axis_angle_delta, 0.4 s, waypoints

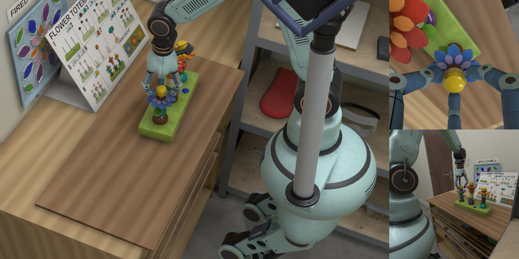R 398 93 185, -1 0 -100, -52 85 0, 39, tips 0 -28 146, 24 14 146, -24 14 146. Base. Camera -184 1170 1378, 26 -62 -74, -88 -47 8

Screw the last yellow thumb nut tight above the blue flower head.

position: 0.0 0.0 0.0; rotation: 0.01 0.00 1.00 54.2; gripper: 3.9; thumb: 0.0 0.0 0.0; index: 0.0 0.1 0.0; middle: 0.0 0.0 0.0
base: 0.0 0.0 0.0
